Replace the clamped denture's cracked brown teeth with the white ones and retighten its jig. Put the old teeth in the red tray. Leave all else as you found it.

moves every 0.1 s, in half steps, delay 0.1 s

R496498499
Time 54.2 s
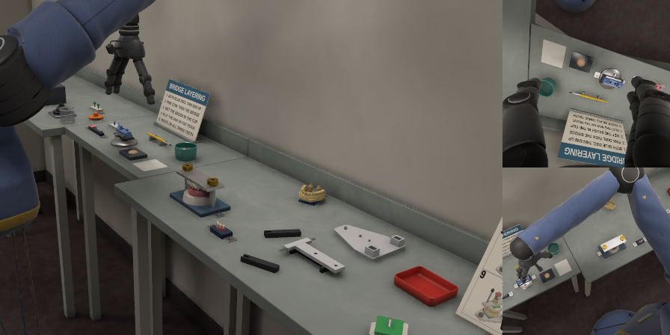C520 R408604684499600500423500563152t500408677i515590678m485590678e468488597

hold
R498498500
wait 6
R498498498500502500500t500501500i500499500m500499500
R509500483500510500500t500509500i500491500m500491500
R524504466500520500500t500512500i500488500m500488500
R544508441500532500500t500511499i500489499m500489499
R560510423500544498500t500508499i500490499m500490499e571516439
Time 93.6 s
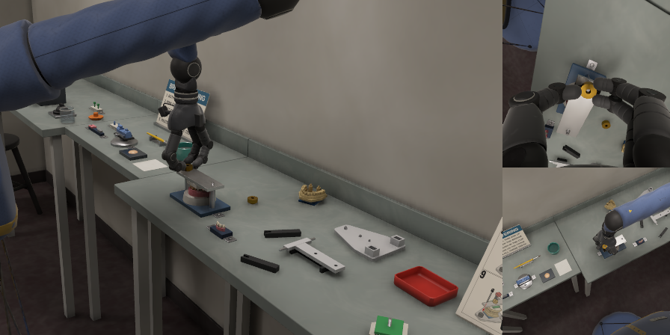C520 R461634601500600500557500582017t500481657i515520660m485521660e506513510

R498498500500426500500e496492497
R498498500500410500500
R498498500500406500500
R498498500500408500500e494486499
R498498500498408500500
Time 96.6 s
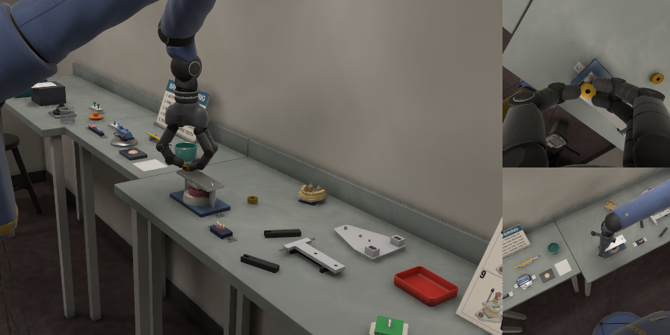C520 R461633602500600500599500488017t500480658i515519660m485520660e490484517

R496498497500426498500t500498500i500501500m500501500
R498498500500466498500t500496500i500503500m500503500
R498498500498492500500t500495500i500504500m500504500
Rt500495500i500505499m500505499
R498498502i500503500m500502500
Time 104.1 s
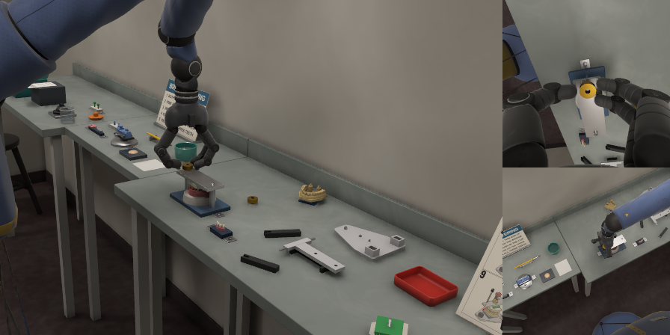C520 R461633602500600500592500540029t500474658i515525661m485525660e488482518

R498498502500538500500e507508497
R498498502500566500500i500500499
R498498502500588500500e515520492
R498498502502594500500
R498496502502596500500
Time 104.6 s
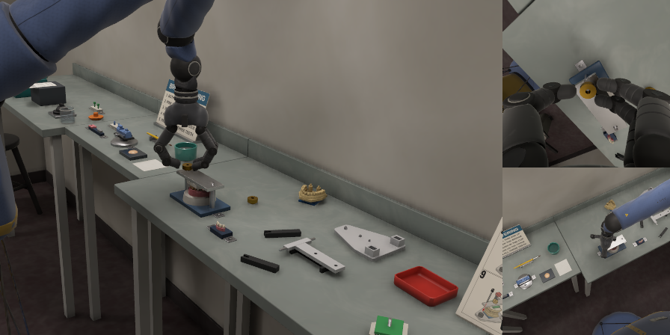C520 R461633602500600500600500493030t500473659i515526660m485525660e490484517

R500498500500596500500e515522496
R500498502500596500500
R497498504500596500500
R498500502500594500500e515524494
R500498500500596500500
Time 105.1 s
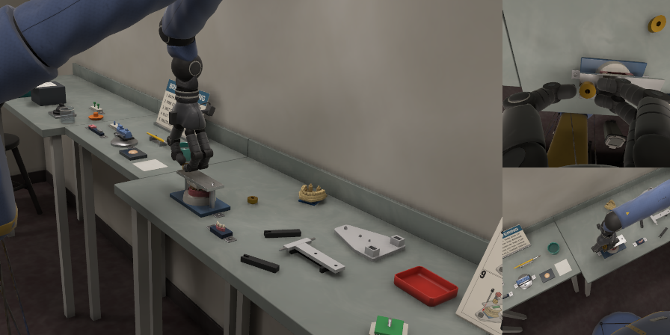C520 R461633603500600500554500416030t500473659i515526660m485525660e494490515

R500496500500596500500e513520494
R500498500500596500500
R498498500500596498500
R498498500500596498500e511522494
R498498500500594500500
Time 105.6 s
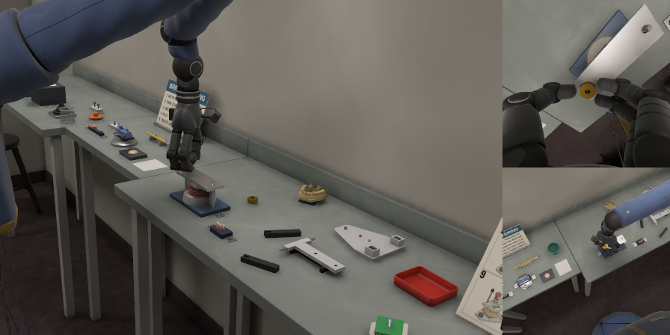C520 R462633602500600500465500406030t500473659i515526660m485525660e498496513

R498498500500596500500e513520492
R498498498500596500500
R498498498500594500500e512520492
R498500498500596500500
R496498497500596500500e511520494
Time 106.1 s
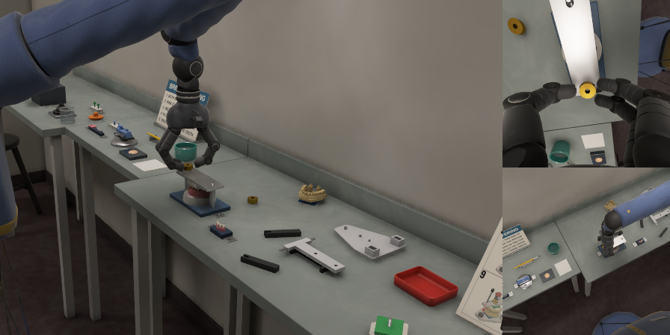C520 R462633602500600500404500471030t500473659i515526660m485525660e500501512

R496498499500594500500
R496498499500592500500e509518493
R496500499500592500500
R496498499500592498500
R496498499500592498500t500503500i500498500m500497500e511522496
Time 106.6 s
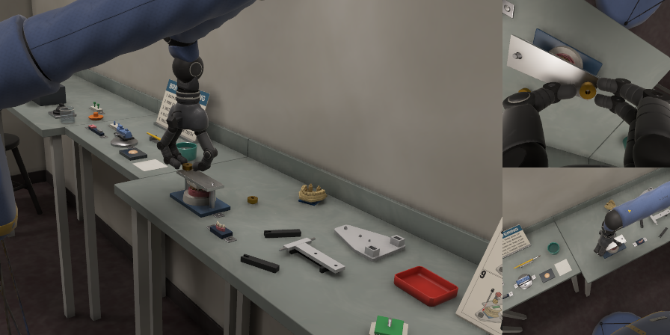C520 R462634601500600500423500564030t500473659i515526660m485525660e503507510

R496498499500592500500t500505500i500495500m500495500e509516493
R494498501502592500500t500505500m500495500
R494498501500570500500t500504500i500495500m500495500e507514495
R496498499500532500500t500503500i500495500m500495500
R498498500500508500500t500498499i500495500m500499499
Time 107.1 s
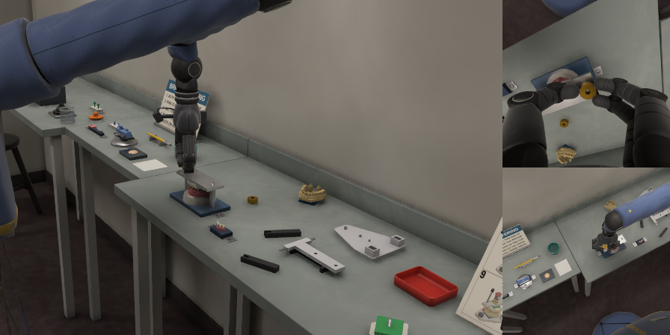C520 R461634601500600500486500599020t500478659i515521660m485521661e505510510

Rt500499499i500500499m500498499
Rt500502498i500499499m500497498
R498498500500478500500t500505498i500497498m500495497
R498498500500438500500t500506498i500496498m500494497
R498496500500412500500i500495498e494486501
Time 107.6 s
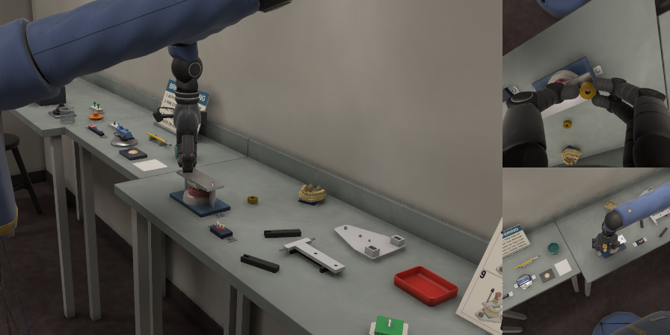C520 R461634601500600500483500599019t500479658i515519660m485520660e505510510

R500496500500406498500m500494498
R500496502500406498500e494484501
R500496502498406500500
R500498502498406500500e493486503
R498498502500404500500
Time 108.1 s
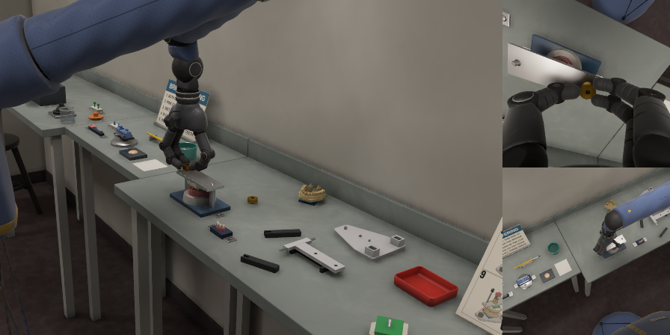C520 R462634601500600500413500550017t500479658i515519660m485519660e503505511

R498496502500406500500e494486499
R498496502500406500500
R497498504500406500500e491484503
R497498504500406500500
R497496504500406498500
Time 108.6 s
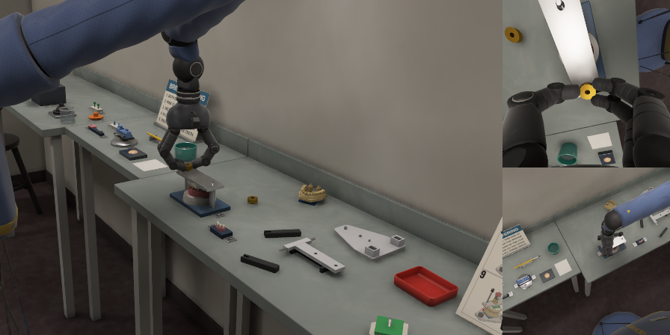C520 R462634602500600500407500463017t500479658i515519660m485519660e500500512

R495496503500406500500e491484505
R495498503500404500500
R495498503500404500500e491482505
R496496501500406500500
R494496501500408500500
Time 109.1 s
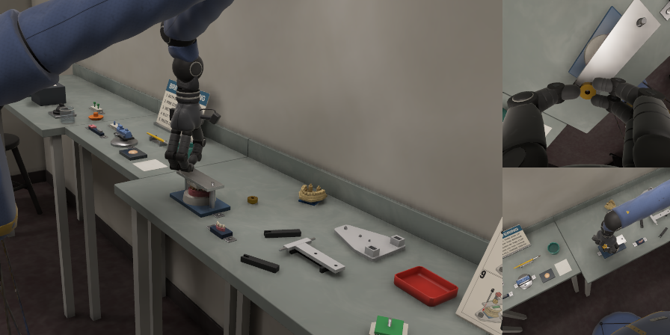C520 R462634602500600500473500404017t500479658i515519660m485519660e497495514

R494496501500408500500e489484504
R494496501500406500500
R494496501500404498500
R494496499500406498500e487482506
R494496499498406500500
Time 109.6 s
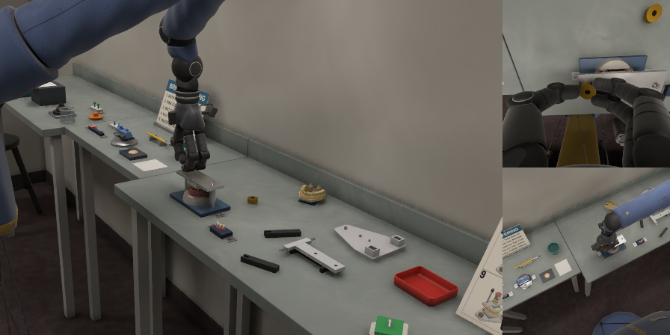C520 R461634603500600500559500419017t500479658i515519660m485519660e494490515

R494496499498406500500e487482506
R496496497500406500500
R496496497500406500500t500503499i500497499m500497499e487482504
R496496497498404500500t500501500i500499500m500499500
R496496497498410500500t500499500i500501500m500501500
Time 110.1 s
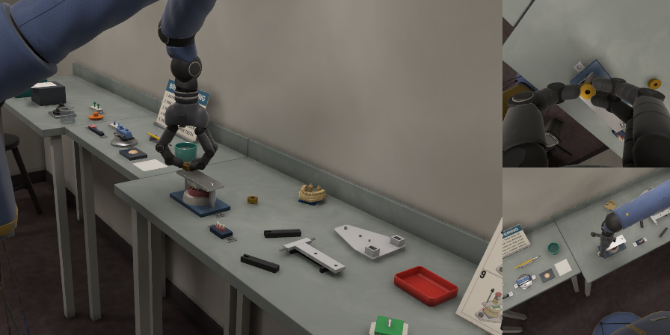C520 R461633602500600500600500496017t500479658i515519660m485519660e490484517

R498498498500442500500t500497500i500502500m500502500
R498498500500478500500t500496499i500504499m500503499
Rt500495500i500505499m500506499
Rt500497500
Rt500498501m500503500
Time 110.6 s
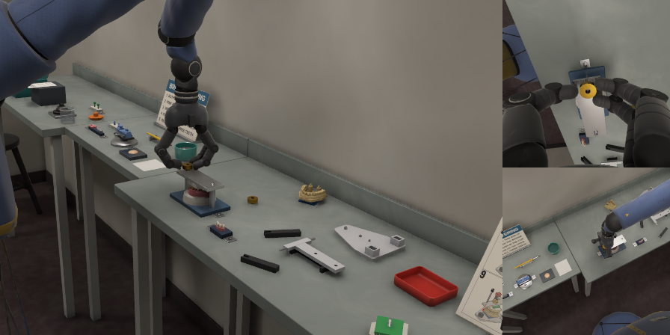C520 R461633602500600500592500540025t500475658i515523660m485523660e488482518

R496498501500502500500i500501501
R496496501500514500500
R498496502500532498500e502504498
R498496502500558498500
R498498502500582500500
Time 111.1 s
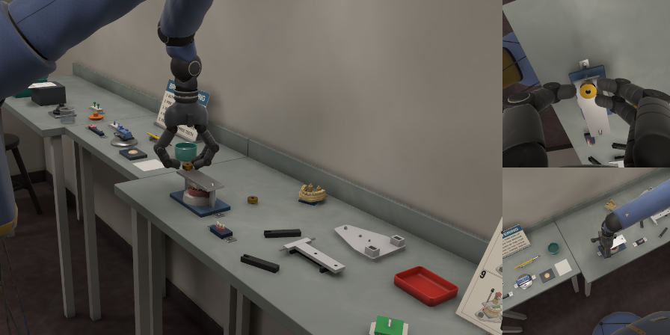C520 R461633602500600500596500528030t500473659i515526660m485526660e488482518

R500498502500594500500e519524493
R500498502502596500500
R498498502500596500500e515522492
R498498502500596500500
R497496504500596500500e515520494
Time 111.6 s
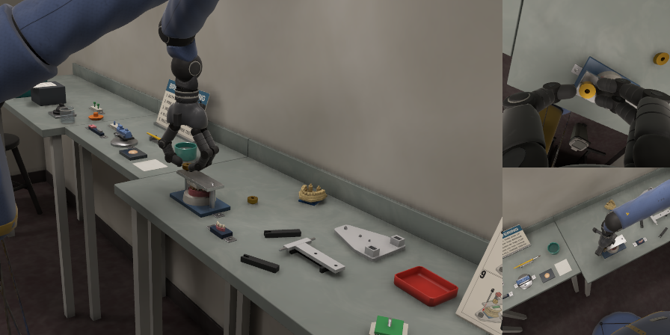C520 R461633602500600500584500446030t500473659i515526660m485526660e492487516

R498498502500596500500
R500500500500594498500
R500498500500596498500e513522492
R500498500500596500500
R498498500500596500500e513522492
